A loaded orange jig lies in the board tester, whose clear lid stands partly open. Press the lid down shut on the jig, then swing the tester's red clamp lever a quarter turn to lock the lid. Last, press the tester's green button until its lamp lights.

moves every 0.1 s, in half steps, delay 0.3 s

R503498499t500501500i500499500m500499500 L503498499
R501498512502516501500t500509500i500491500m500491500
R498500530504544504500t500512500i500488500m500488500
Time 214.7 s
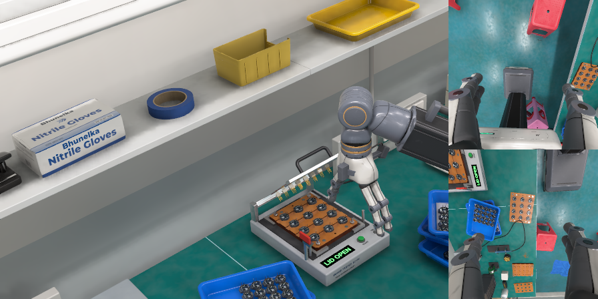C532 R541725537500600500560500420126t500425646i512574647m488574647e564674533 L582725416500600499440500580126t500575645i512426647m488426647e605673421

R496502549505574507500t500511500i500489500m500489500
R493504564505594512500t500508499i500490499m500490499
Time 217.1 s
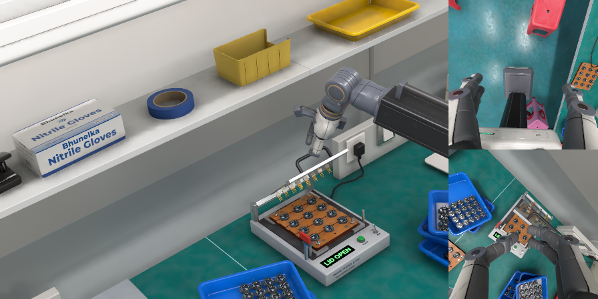C532 R526740627471587539529470591018t500482644i512517645m488517645e564691587 L582725416500600499440500580126t500575645i512426647m488426647e605673421

R490532573488546528500
R491534567494528517500
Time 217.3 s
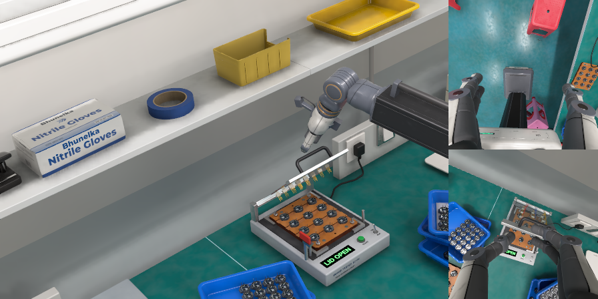C532 R525741635469586541551479584025t500478645i512521647m488521647e564694595 L582725416500600499440500580126t500575645i512426647m488426647e605673421

R494538557497514510500
R496544545
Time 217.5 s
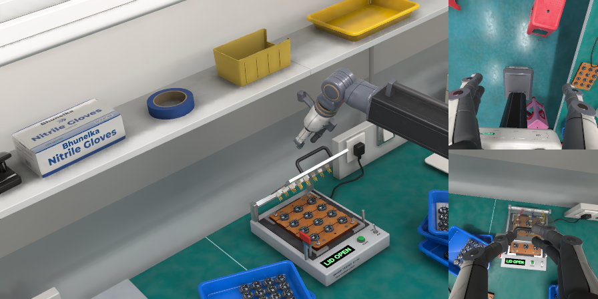C532 R524745643467585542570492571027t500477646i512522647m488522647e563697602 L582725416500600499440500580126t500575645i512426647m488426647e605673421

R501548525500500500500
R511548505497500496500
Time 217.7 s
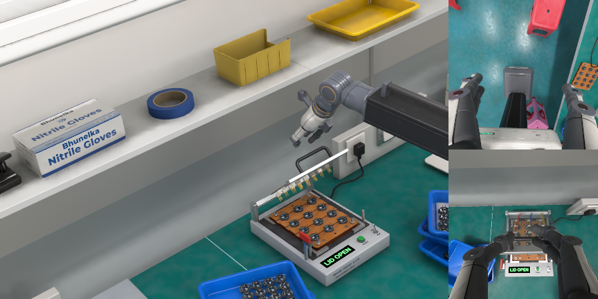C532 R522750652467583544579499561027t500477646i512522647m488522647e562701607 L582725416500600499440500580126t500575645i512426647m488426647e605673421

R522546482492500494500
R535544466486500488500
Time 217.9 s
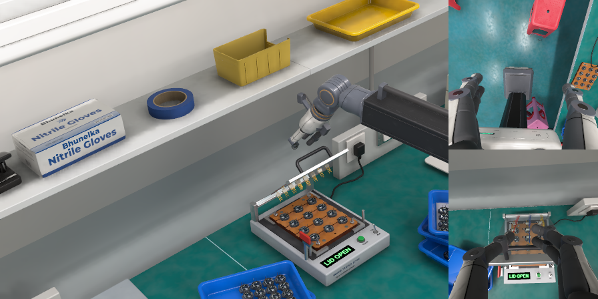C532 R521755656466583544580500560027t500477646i512522647m488522647e561705612 L582725416500600499440500580126t500575645i512426647m488426647e605673421

R542550456479500483500
R545556451472500479500
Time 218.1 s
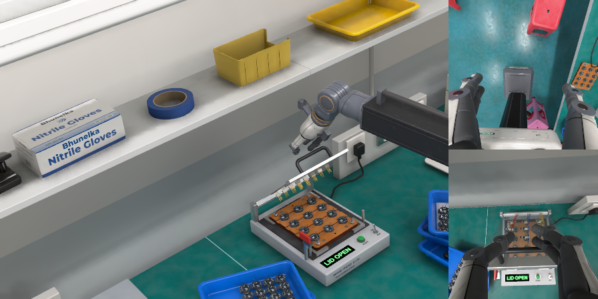C532 R523760657468584543580500560027t500477646i512522647m488522647e561709613 L582725416500600499440500580126t500575645i512426647m488426647e605673421

R544566448469500478500
R540572451469500478500m500501500
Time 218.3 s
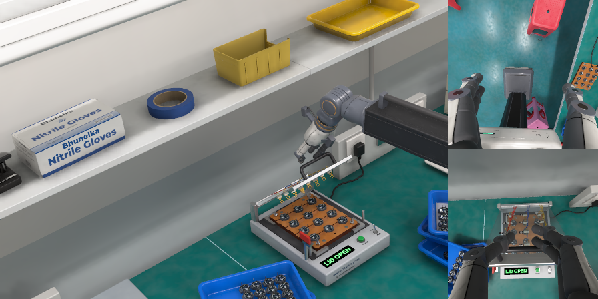C532 R526765653471588538580500561027t500477646i512522647m488521647e562712612 L582725416500600499440500580126t500575645i512426647m488426647e605673421

R534576454472500479500m500501500
R530578462476500481500m500501500
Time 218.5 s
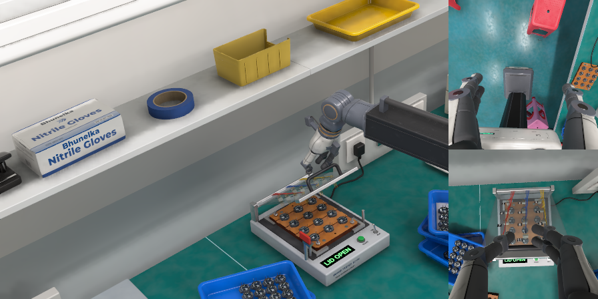C532 R531772648478593529580500561027t500477646i512522647m488521647e563715612 L582725416500600499440500580126t500575645i512426647m488426647e605673421

R525570468480500486500
R519560476487500491500
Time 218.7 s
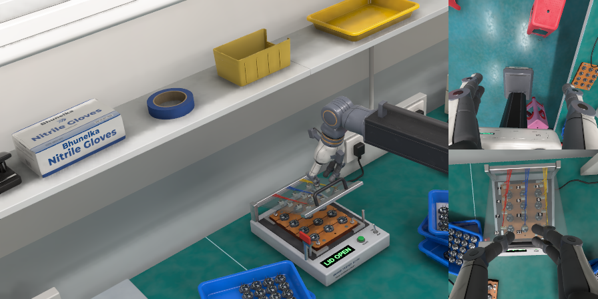C532 R535779642485597519580500561027t500477646i512522647m488522647e562719613 L582725416500600499440500580126t500575645i512426647m488426647e605673421

R513546484491500496500
R510536489
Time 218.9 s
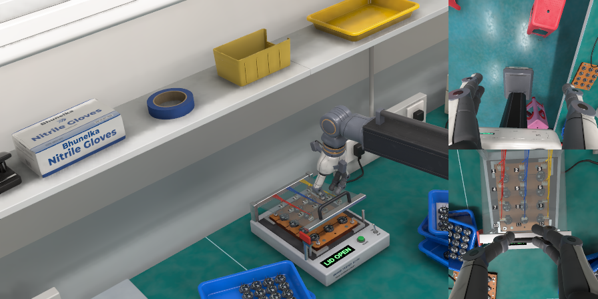C532 R537786639490599513579500561028t500477646i512522647m488522647e562725614 L582725416500600499440500580126t500575645i512426647m488426647e605673421

R505526494498500499500
R505522494
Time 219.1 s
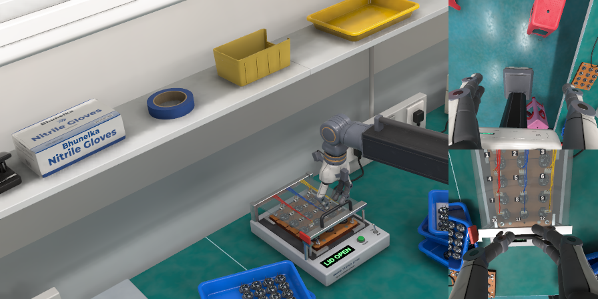C532 R539794636494600507579500561028t500477646i512522647m488522647e561730615 L582725416500600499440500580126t500575645i512426647m488426647e605673421

R505524494
hold
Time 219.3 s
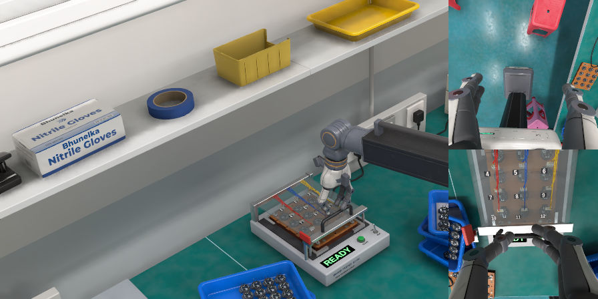C532 R540797636494600506579501561028t500477645i512522647m488522646e562733615 L582724416500600499440500580126t500575645i512426647m488426647e605673421

Rt500499501m500500501
hold
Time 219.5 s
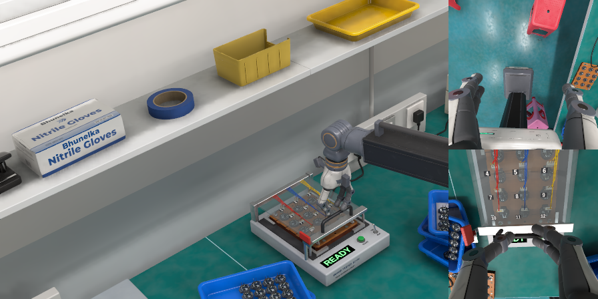C532 R540797636494600506580501561028t500477645i512522647m488522646e562734615 L582724416500600499440500580126t500575645i512426647m488426647e605673421

hold
R491502482500498500500t500497501i500502500m500501501
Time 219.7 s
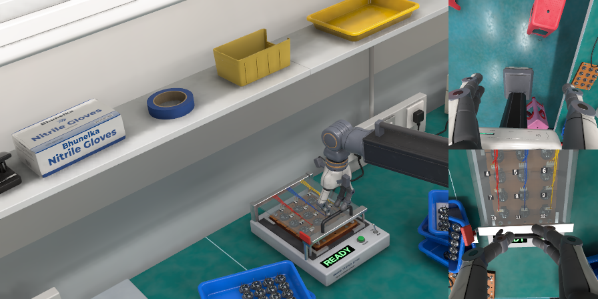C532 R540797636494600506580501560028t500477645i512522647m488522646e562734615 L582725416500600500440500580126t500575645i512426647m488426647e605673421

R475486465m500502502
R453482445502500505500t500495501
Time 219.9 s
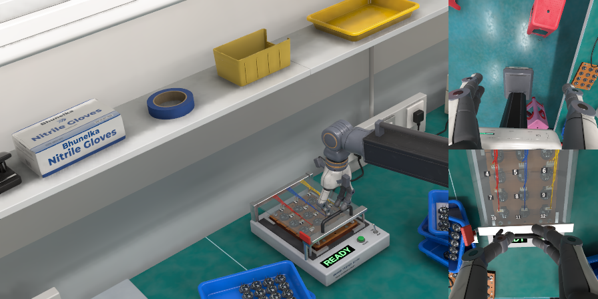C532 R540797636494600506580501560028t500477645i512522647m488522646e562734615 L582725416500600500440500580126t500575645i512426647m488426647e605674421

R442488437505500507500t500497501m500501500
R435496434506500510500t500499500m500500499
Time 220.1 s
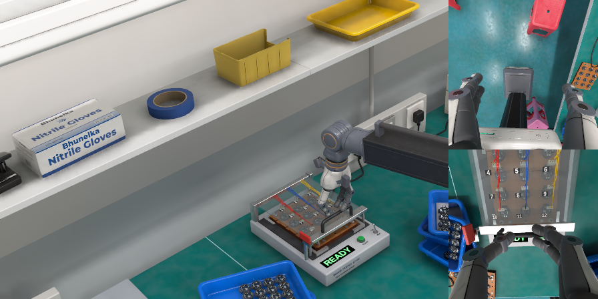C532 R539797634494600506579502561028t500478645i512523647m488523646e562734614 L582725416500600499440500580126t500575645i512426647m488426647e605674421

R433504437504500509500t500501500
R440522450504500506500
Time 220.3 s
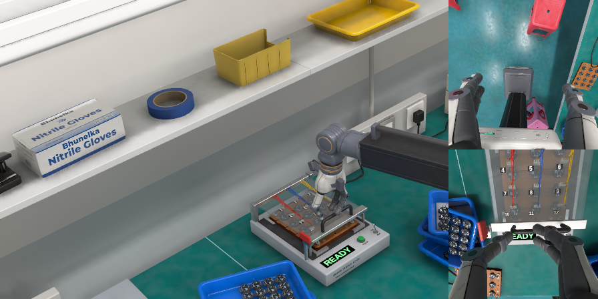C532 R534796628492599506580503560033t500474646i512523647m488524648e559733609 L582725416500600499440500580126t500575645i512426647m488426647e605673421

R453540463502500505500t500505500i500495500m500495500
R475544479t500506500 L503498499
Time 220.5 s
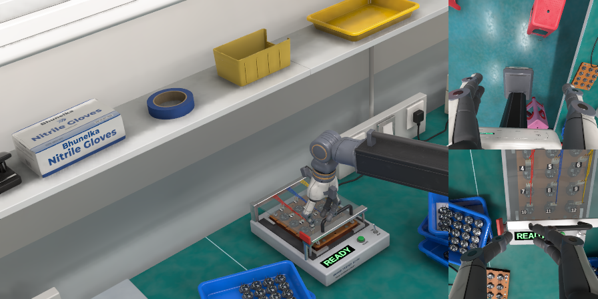C532 R527796622489599509579504561033t500474646i512524647m488524647e555733603 L582724416500600499440500580126t500575645i512426647m488426647e605673421

R493538492t500506500i500495500m500495500
R501520498t500506500i500494500m500495500
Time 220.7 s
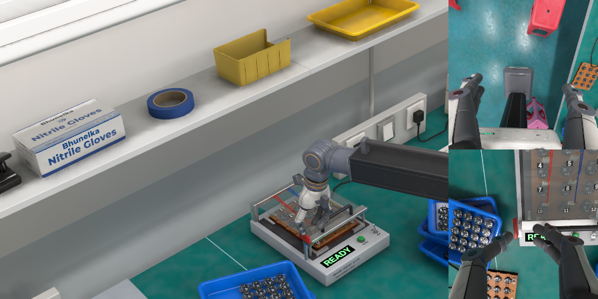C532 R521799617487599510579504561032t500475646i512523647m488524647e550735597 L582725416500600499440500580126t500575645i512426647m488426647e605673421

R503506499502498501500t500506500i500495500m500495500
Rt500506500i500494500m500495500
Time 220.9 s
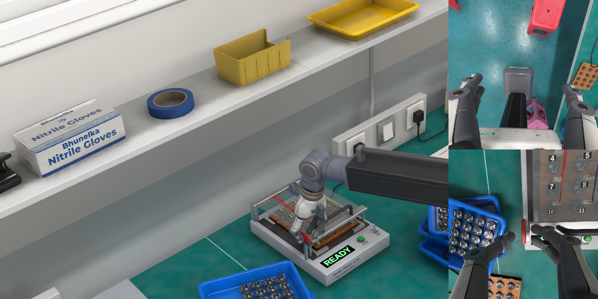C532 R519803615487599510579505561026t500478646i512520647m488521647e548739595 L582725416500600499440500580126t500575645i512426647m488426647e605673421

R503496499500498500500t500506500i500494500m500500499
R503496499500498500500t500506500i500499500m500501500
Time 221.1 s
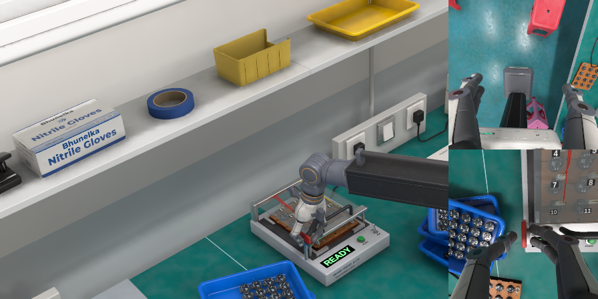C532 R518806615486599510579505561020t500481646i512518647m488519647e548742595 L582724416500600499440500580126t500575645i512426647m488426647e605673421

R501498498500496500500t500506499
R501498498500496500500t500506499
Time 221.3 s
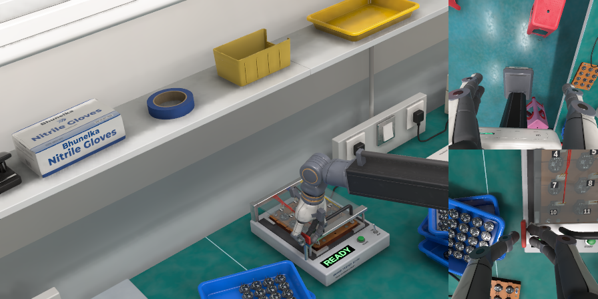C532 R518806615486599510579505561013t500486646i512515647m488517647e548742595 L582724416500600499440500580126t500575645i512426647m488426647e605673421

R503498499500494500500t500511494i500488496m500491497
R504498502503484499500t500522487i500479491m500481492
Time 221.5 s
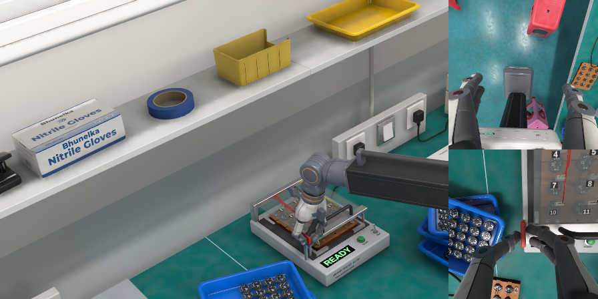C532 R519806615486599510578505562009t500489646i512514647m488517647e548742595 L582724416500600499440500580126t500575645i512426647m488426647e605673421

R504498502504470496500t500530479i500472486m500474488
R504498502507448495500m500479490
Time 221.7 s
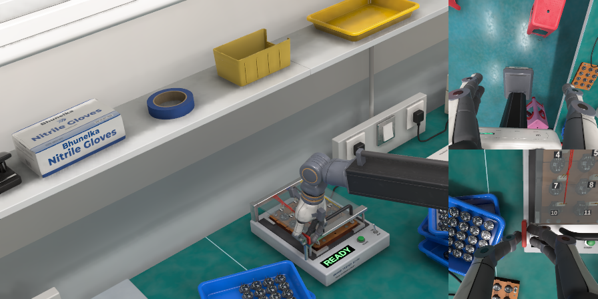C532 R518806615486599510577505563008t500491646i512515647m488518647e548742595 L582724416500600499440500580126t500575645i512426647m488426647e605673421

R504498504510428494500t500530479i500472486m500483493
R504496506513410493500
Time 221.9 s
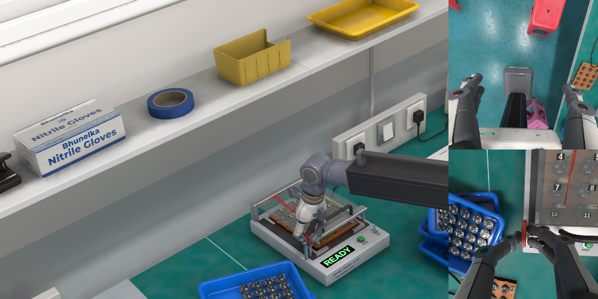C532 R519806615486599510573503568004t500492645i512513647m488512645e548742595 L582725416500600499440500580126t500575645i512426647m488426647e605673421

R504496506513400491500
R503496508514394489500
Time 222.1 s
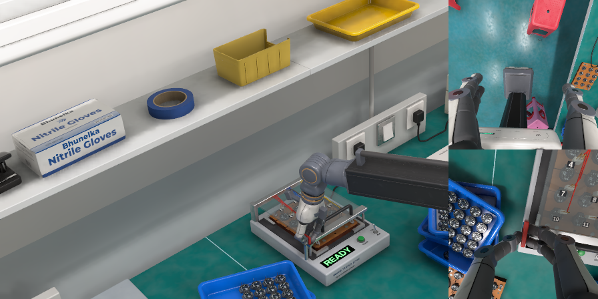C532 R519806615487599510558500581003t500492645i512513647m488512644e548742595 L582725416500600499440500580126t500575645i512426647m488426647e605673421

R500496509516392490500
R498494508515394492500t500528481i500471485
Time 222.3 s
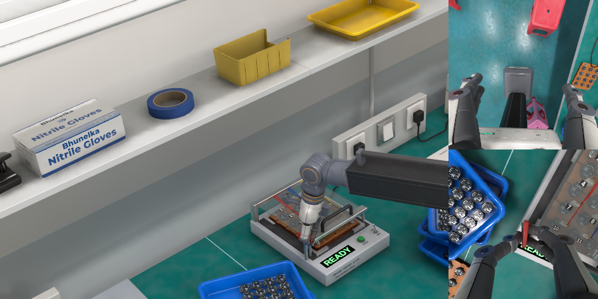C532 R519806616487599510529494595002t500493644i512513647m488512645e548742595 L582725416500600499440500580126t500575645i512426647m488426647e605673421

R496494507513396491500
R495494506513404491500
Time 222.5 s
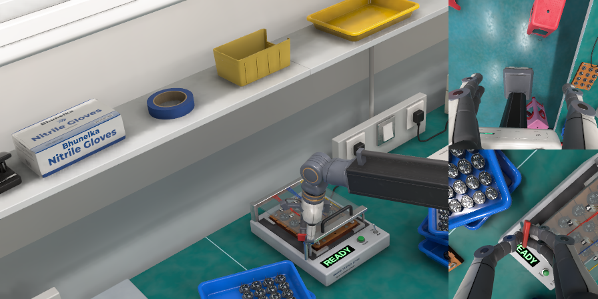C532 R519806616487599510493489599002t500493644i512513647m488511645e548742596 L582724416500600499440500580126t500575645i512426647m488426647e605673421

R493492505513414491500
R494492504510432494500
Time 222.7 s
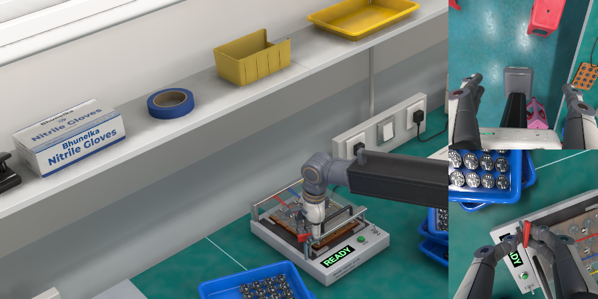C532 R519806617486598510458485590001t500493644i512513647m488511645e548742596 L582724416500600499440500580126t500575645i512426647m488426647e605673421

R495492502507448495500
R493494501506466496500
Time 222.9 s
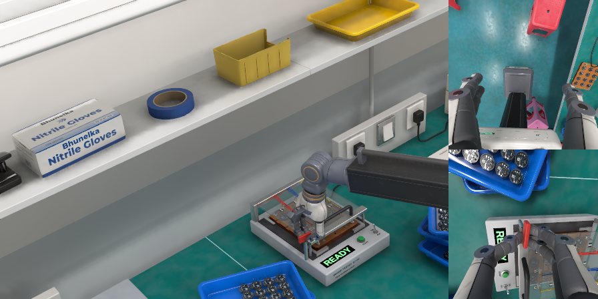C532 R519806617486599510437483576001t500493644i512513647m488510646e548742597 L582724416500600499440500580126t500575645i512426647m488426647e605673421

R494494499505480498500i500470484m500487493
R494494499503488499500i500469483m500492496
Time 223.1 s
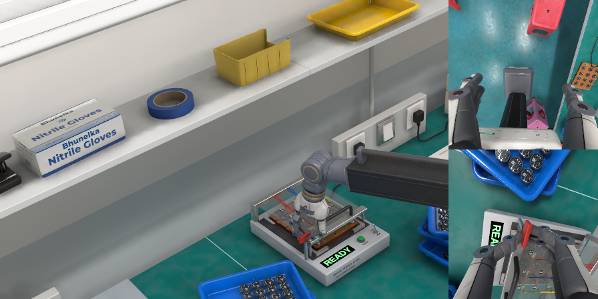C532 R519806618486599510420483558002t500492644i512513647m488509645e548742597 L582724416500600499440500580126t500575645i512426647m488426647e605673421

hold
hold
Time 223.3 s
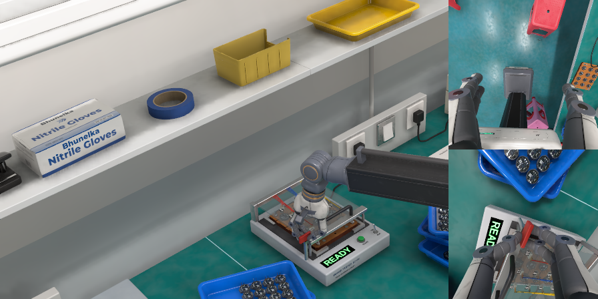C532 R519806618486599510414483548002t500491644i512515647m488506644e548742597 L582724416500600499440500580126t500575645i512426647m488426647e605673421

R496496500499516502500t500524487i500475489m500495498
R496496498496536504500t500508496i500491497m500498499
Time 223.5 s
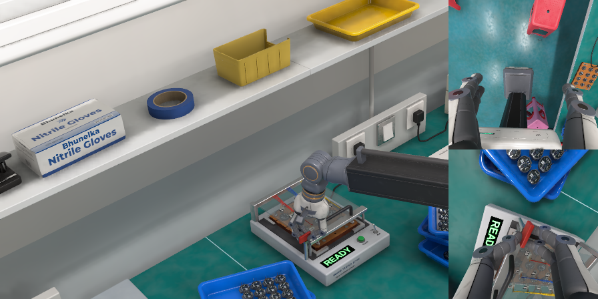C532 R519806618486599510412483545002t500491644i512515647m488506644e548742597 L582724416500600499440500580126t500575645i512426647m488426647e605673421

R496496498495546506500t500499500i500501500m500501500
R498492499495546506500t500498500i500503500m500501499
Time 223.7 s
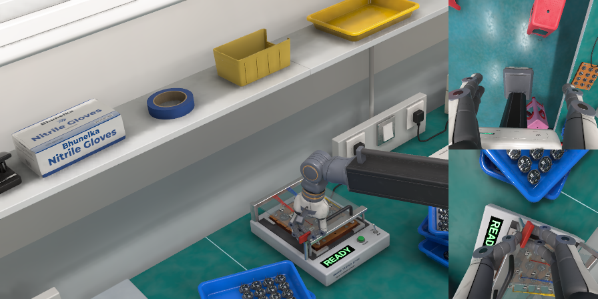C532 R519806618486599510413483545002t500491644i512515647m488506644e548742597 L582724416500600499440500580126t500575645i512426647m488426647e605673421

R504472497497530505500t500497500i500505500m500502499
R513452496501514503500t500499500i500498499m500504502
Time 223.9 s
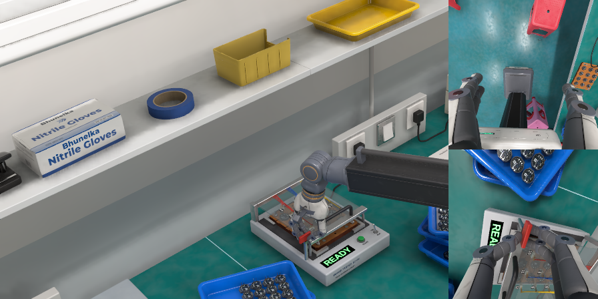C532 R519806618486599510421483559003t500491645i512514647m488508644e548742597 L582724416500600499440500580126t500575645i512426647m488426647e605673421

R547452483510508507500t500505499i500493498m500500501
R580470475517510511500t500512495i500487496m500493498
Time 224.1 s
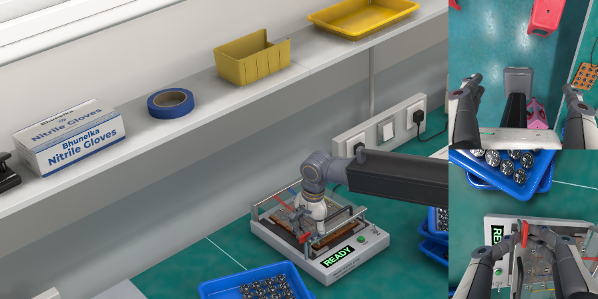C532 R519805618486598510431483571007t500488645i512516647m488509644e548742597 L582725416500600499440500580126t500575645i512426647m488426647e605673421

R600496483521510515500t500519490i500483493m500486494
R601516504523510516500t500495502i500501501m500501502
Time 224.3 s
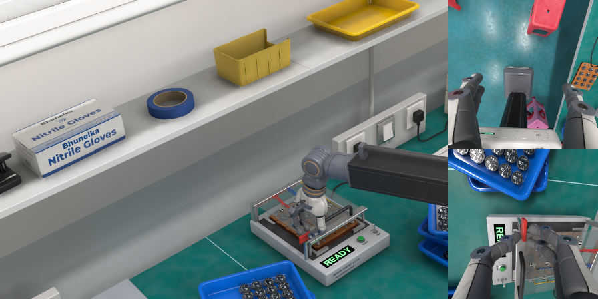C532 R520800617485598512434481572009t500488645i512516647m488512645e549738596 L582725416500600499440500580126t500575645i512426647m488426647e605673421

R597530526523510516500m500505503
R591534541521508515500
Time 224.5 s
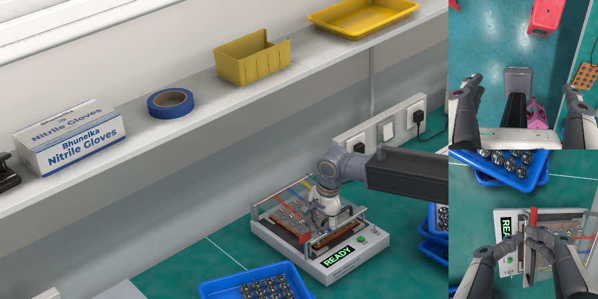C532 R529798615481596519437473573000t500496642i512508645m488508644e558736590 L582725416500600499440500580126t500575645i512426647m488426647e605673421

R581536556521506513500
R572536563517504511500
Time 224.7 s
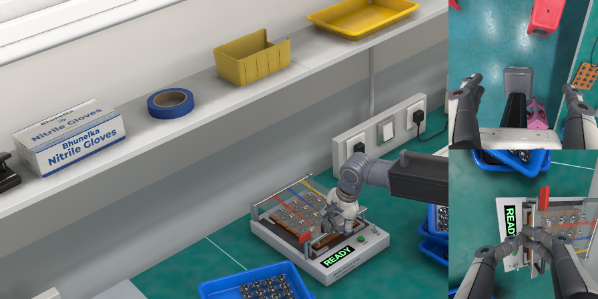C532 R539800616476593527442464573000t500495642i512507645m488507645e571738585 L582725416500600499440500580126t500575645i512426647m488426647e605673421

R553544555514502507500
R535550542509500504500
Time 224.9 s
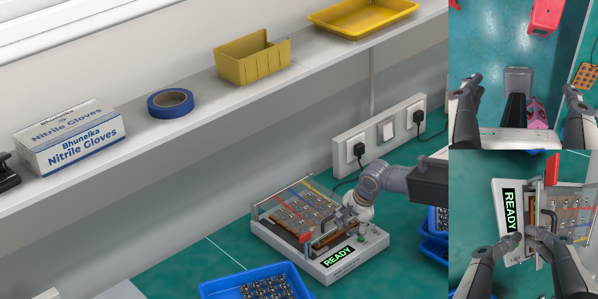C532 R548804621472590535446456571005t500489645i512510646m488510646e581743584 L582725416500600499440500580126t500575645i512426647m488426647e605673421

R514548525
R504540511502500501500
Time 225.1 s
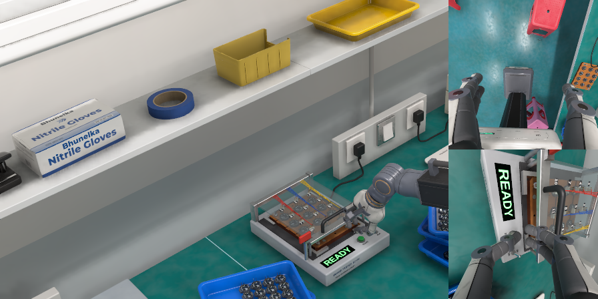C532 R553807626470587539448451570006t500488645i512511646m488511646e589748586 L582724416500600499440500580126t500575645i512426647m488426647e605673421

R499530502
R501522498
